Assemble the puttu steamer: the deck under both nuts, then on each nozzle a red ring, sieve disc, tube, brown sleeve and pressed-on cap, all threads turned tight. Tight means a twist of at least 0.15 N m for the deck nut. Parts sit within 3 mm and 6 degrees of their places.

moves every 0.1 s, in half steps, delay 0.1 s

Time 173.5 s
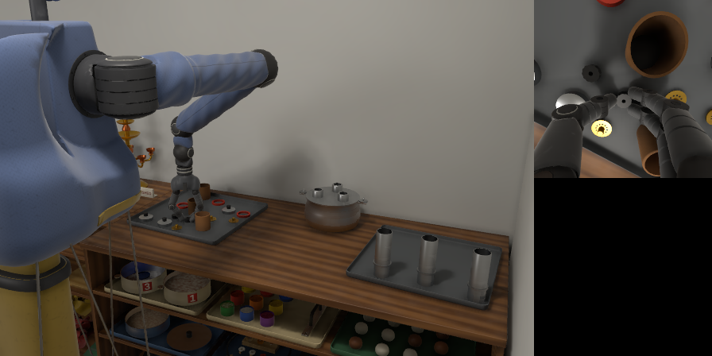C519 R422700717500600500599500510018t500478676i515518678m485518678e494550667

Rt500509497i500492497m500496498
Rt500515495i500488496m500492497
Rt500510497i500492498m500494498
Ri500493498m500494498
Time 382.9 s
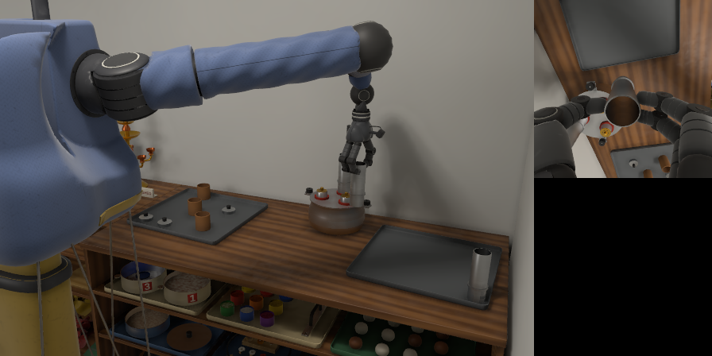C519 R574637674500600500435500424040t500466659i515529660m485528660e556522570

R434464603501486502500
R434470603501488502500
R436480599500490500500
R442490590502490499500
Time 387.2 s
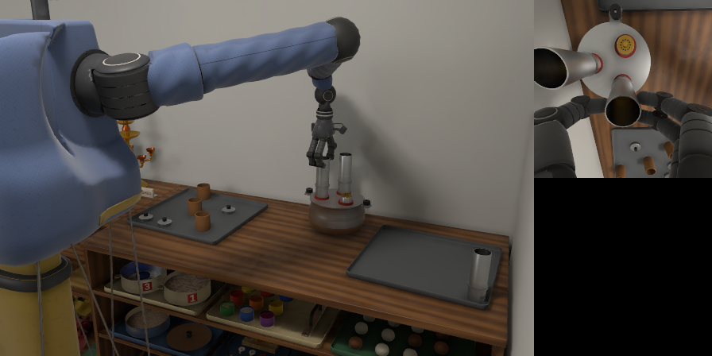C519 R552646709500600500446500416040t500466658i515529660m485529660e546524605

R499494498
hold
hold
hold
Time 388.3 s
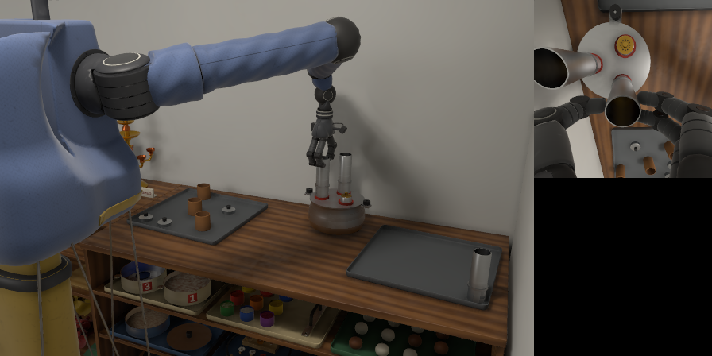C519 R552645709500600500446500416044t500464658i515530661m485530660e546524605

R498466497t500494507i500511510m500511510
R501452492500502500500t500487517i500516517m500515518
R514444475500508500500t500490516m500513516
R530446453500516500500
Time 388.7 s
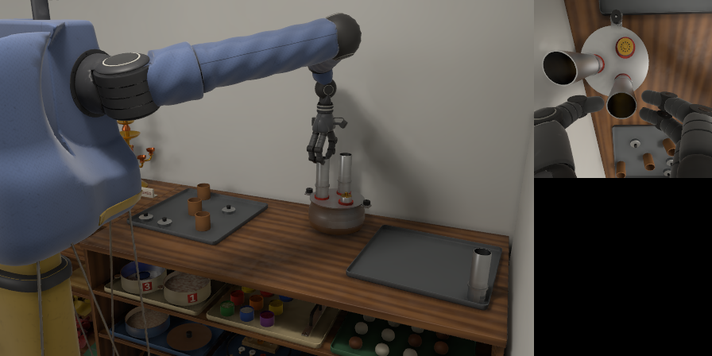C519 R553638708500600500445500417067t500454670i515544673m485544673e547520601

R551458428500528500500i500501503
R564474408498540501500t500499501e524494425
R572488398498548501500t500501499e521486420
R573498397500552500500t500500499e520492419
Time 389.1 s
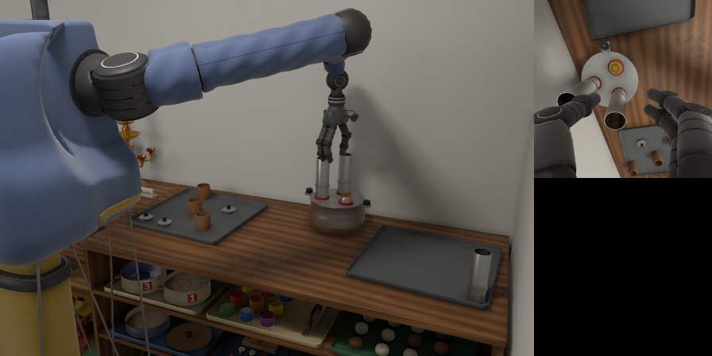C519 R565630692500600501427500432075t500450677i515548678m485548678e552517584

R572506395499556498500
R574510394497560500500
R575516396498562501500
R576518394500564500500
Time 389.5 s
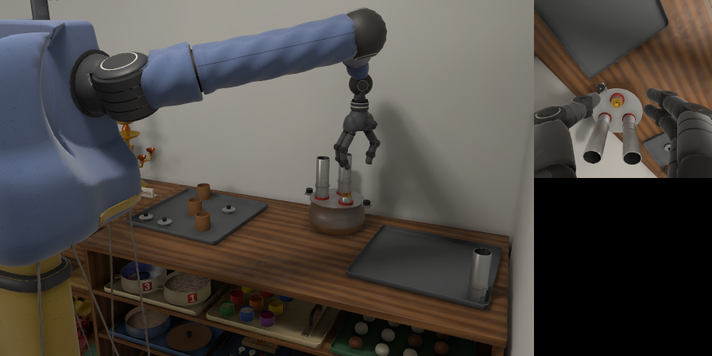C519 R584633667500600500403500474074t500451676i515548678m485548678e557521564

R574520394500566500500e512530425
R572518395499566498500e508526432
R573516397499568498500e506530436
R573518397499568498500e504532440
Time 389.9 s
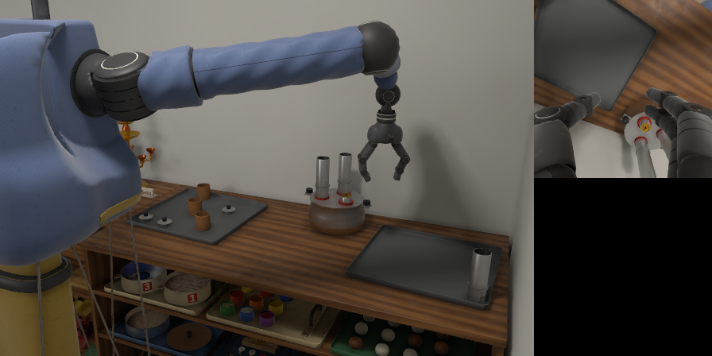C519 R600638644500600500403500524074t500451676i515548678m485547678e559527546

R573520397500568500500e501528444
R574520394500566500500e499524448
R574518394499566498500
R574518394499564498500
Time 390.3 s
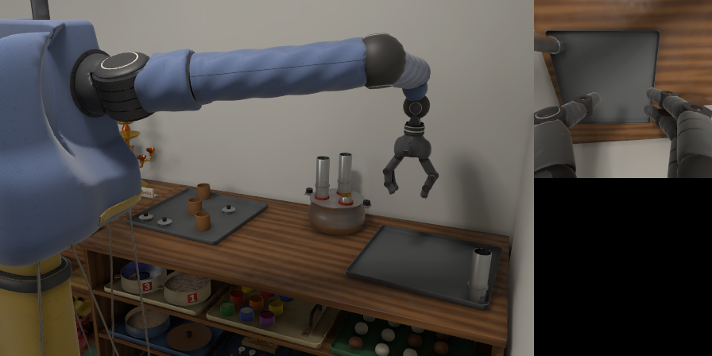C519 R615642625499600500423499563074t500451676i515548678m485547678e559532533

R573518397499562498500
R572518395499560498500
R572518398500556497500e499518481
R572520398500552497500e500512493
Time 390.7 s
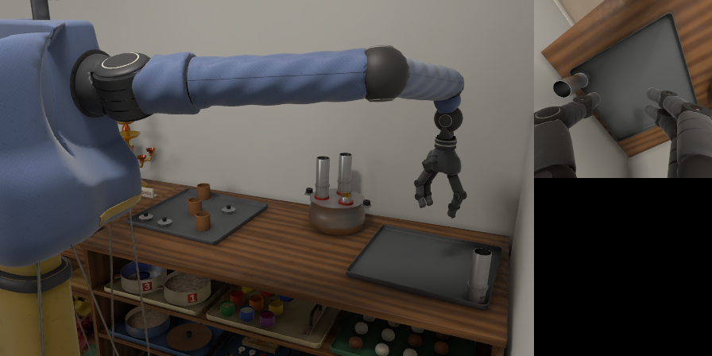C519 R632647603499600500459500591074t500451676i515548678m485547678e558537525

R568522400499546498500
R563526410499540498500
R551532428499530498500
R535536447499520498500
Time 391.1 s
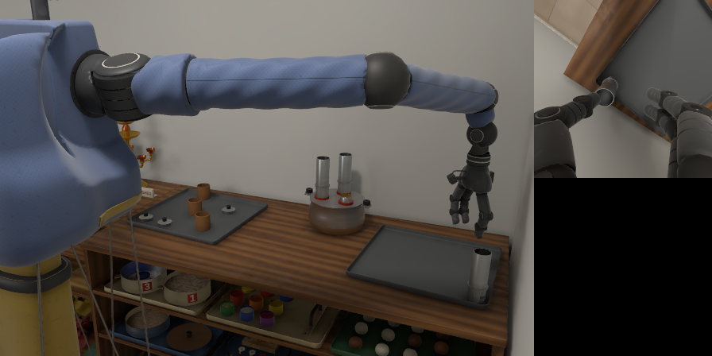C519 R647653583499600500491500600074t500451676i515548678m485547678e558540524

R519536471
R505530489500502497500
R496516498
hold
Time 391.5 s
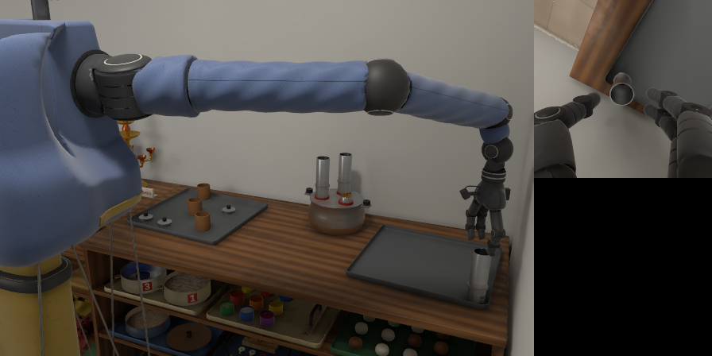C519 R651661577500600500497500600074t500451676i515548678m485547678e558543525

hold
hold
hold
hold
hold
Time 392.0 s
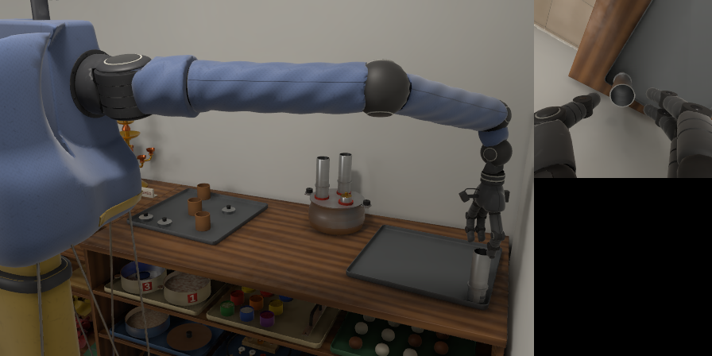C519 R651661577500600500497500600074t500451676i515548678m485547678e558543525

hold
R496496501
hold
hold
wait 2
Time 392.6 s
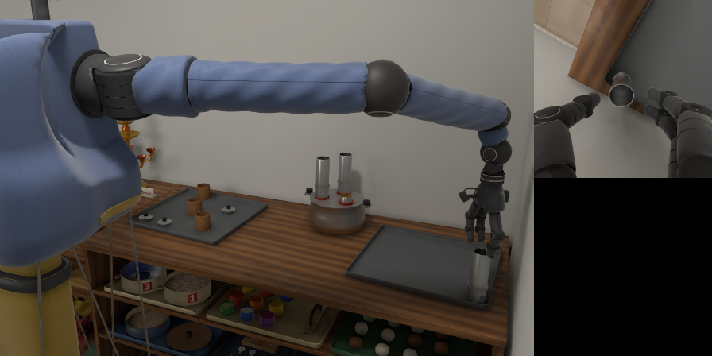C519 R651662577500600500497500600074t500451676i515548678m485547678e558543525

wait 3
R493510498t500506494i500496495m500495494
R493526498t500507493i500495494m500494493
R495538496t500506493i500495493m500494493
R496540498t500505492i500495492m500496492
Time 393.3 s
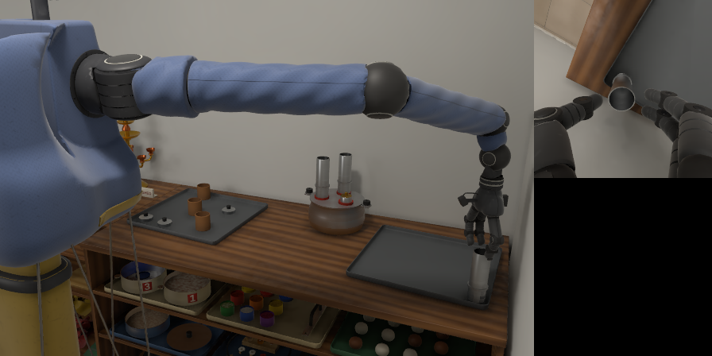C519 R650667577500600500497500600062t500457670i515542673m485541671e558545526

R496534498t500504493i500496492m500496492
R496524498i500496492m500496492
R496514498i500496493m500496494
R497506500t500501498i500495495m500495496
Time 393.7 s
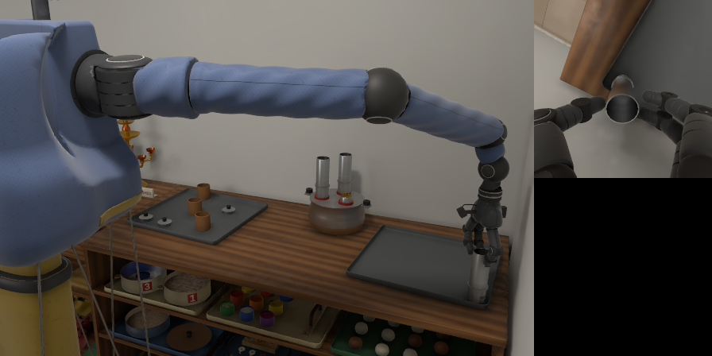C519 R651674577500600500497500600052t500462663i515536663m485536662e559548528

R496500501t500501497i500495497m500495498
R494498499t500502496i500496499m500496499
Rt500503498i500495500m500495500
Rt500504499i500495500m500495500
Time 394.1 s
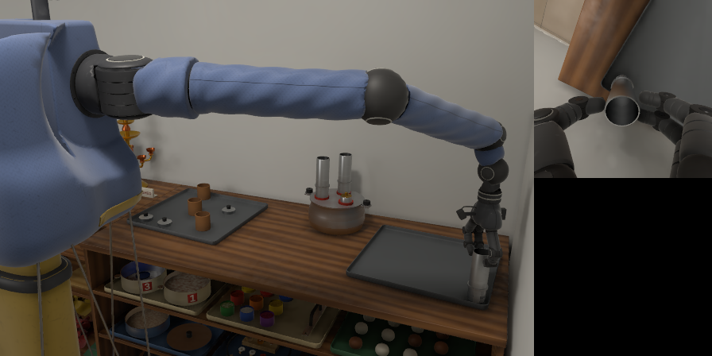C519 R650674577500600500497500600045t500464659i515531660m485531660e559548528

Rt500504500i500495500m500495500
Rt500499501i500495500m500501500
Rt500500499i500499499m500499499
Rt500504498i500498498m500496498
Rt500508498i500496498m500494498
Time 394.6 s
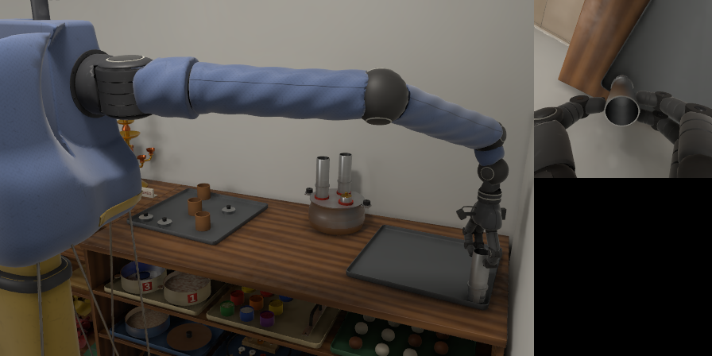C519 R650674577500600500497500600042t500463659i515528660m485529660e559548528

Rt500508498i500495498m500494498
Rm500494498
hold
R496494498
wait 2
R496488498
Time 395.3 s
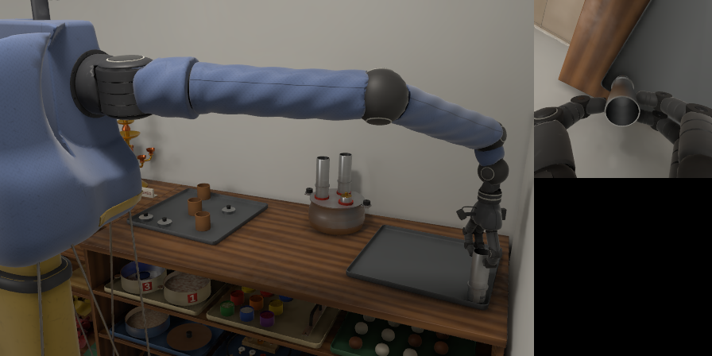C519 R650674577500600500497500600040t500465659i515528660m485528660e559548528

R494478499
R491464504500502500500
R486450515500504500500
R470440540500506500500
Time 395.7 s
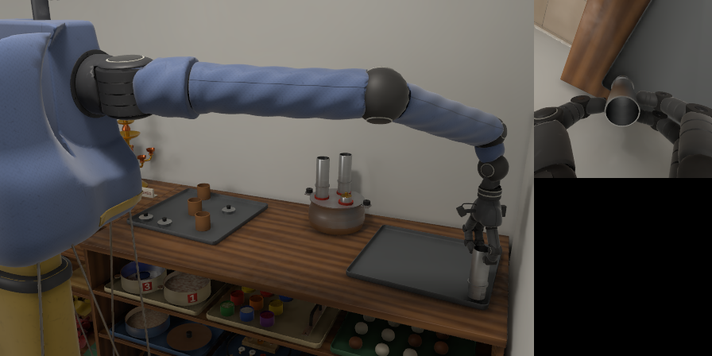C519 R650670578500600500498500600040t500465659i515527660m485528660e558546525

R454436566500510500500
R439442586500514500500
R432448600498518501500e506484532
R428456605500522503500e506482542
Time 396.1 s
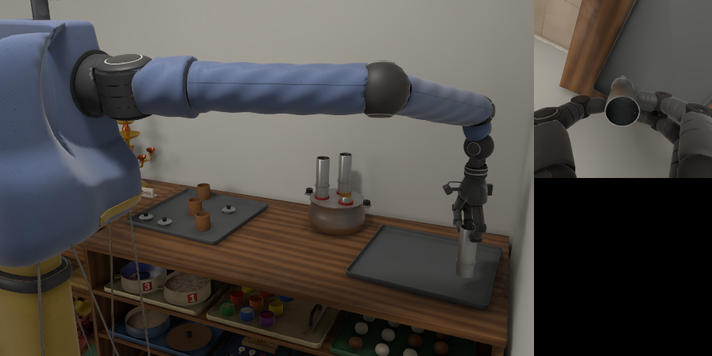C519 R638657595501600500508500600040t500465659i515527660m485528660e558542525

R427460610501524502500e507486550
R426466606501524502500e506490552
R426468606501524502500
R426470609501526502500e506486565
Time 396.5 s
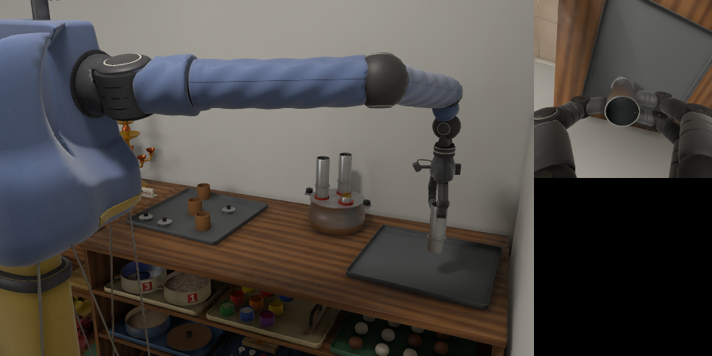C519 R625650616501600500524500597040t500465659i515527660m485528660e559539533

R426468609501528502500e504478574
R426466609501528502500e502476578
R425468607501528502500e499464583
R426468606501528502500e497468587
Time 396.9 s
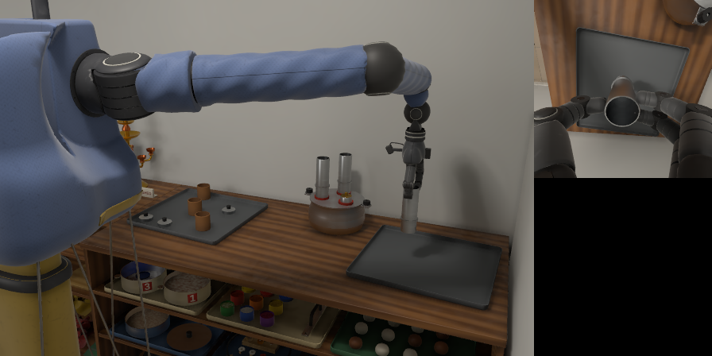C519 R609645639501600500543500590040t500465659i515527660m485528660e559532548

R428466608500528500500e495482588
R426468609500526500500e490474591
R426468609501524502500e485466595
R426466609501524502500e483474592
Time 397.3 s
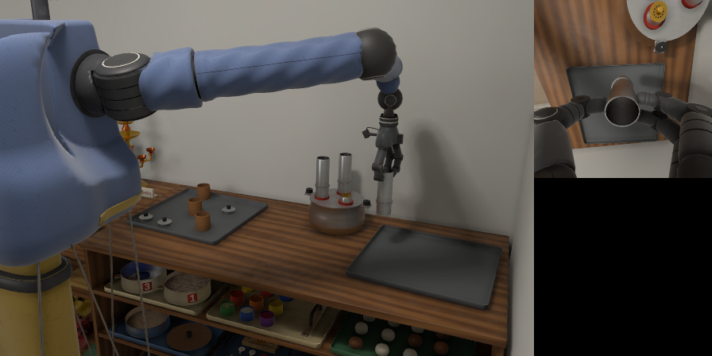C519 R594639662501600499561500580040t500465659i515527660m485528660e557525566

R426468606501524502500e482492595
R428474602501520502500e479488593
R434480596502516499500e472476594
R445490580502514499500e475484581
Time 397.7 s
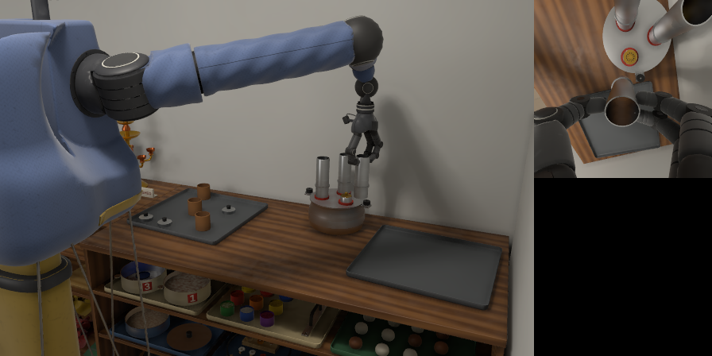C519 R578634687500600499574500568040t500465659i515527660m485528660e552520585

R455502560500510500500
R473518534
R486524515503502500500
R497514502
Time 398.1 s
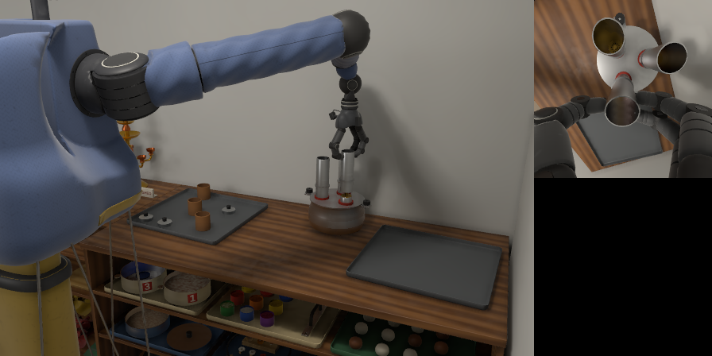C519 R572636697500600499577501564040t500465659i515527660m485528660e550521594

R498502497
hold
hold
hold
